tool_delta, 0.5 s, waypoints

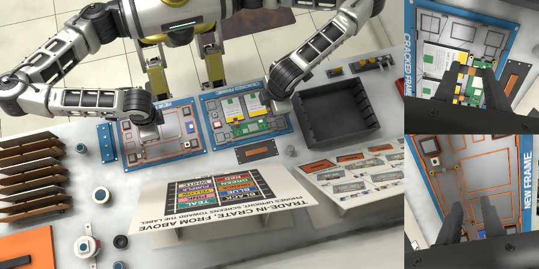R -166 915 290, 0 100 0, -24 0 97, 26. L 183 917 361, 0 100 0, 24 0 -97, 33. Base. Camera 989, -2 96 29, 100 2 0

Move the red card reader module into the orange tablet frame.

R322495532500499500500 L632499475500500500497 B500500500
